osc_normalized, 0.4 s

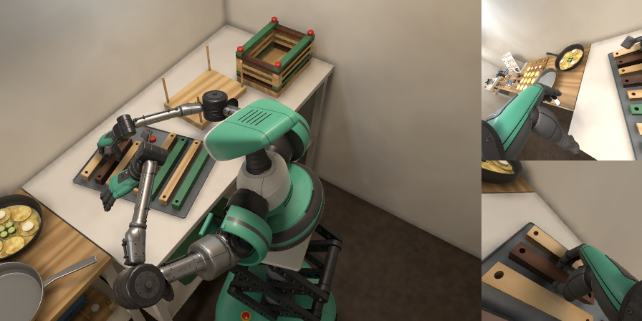R 681 -47 38, 0 -1 -100, 100 0 0, 24, tips 15 27 124, 24 66 125, 6 66 124, -10 40 59, -21 40 54. L 409 199 240, 0 1 -100, -87 -49 0, 96, tips 15 12 123, 21 -106 124, 4 -106 125, -13 -107 122, -28 -104 102. Base. Camera -172 713 1244, 25 -58 -77, -93 -36 -3

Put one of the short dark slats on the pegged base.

[0.018, -0.015, 0.185, 0.000, 0.000, 0.000, 0.78, -0.007, -0.051, 0.019, 0.002, 0.017, 0.005, 0.001, 0.017, 0.005, 0.001, 0.008, -0.014, -0.001, 0.004, -0.008, 0.000, 0.000, 0.000, 0.000, 0.000, 0.000, -1.00, 0.000, 0.000, 0.000, 0.000, 0.000, 0.000, 0.000, 0.000, 0.000, 0.000, 0.000, 0.000, 0.000, 0.000, 0.000, 0.000, 0.000, 0.000]
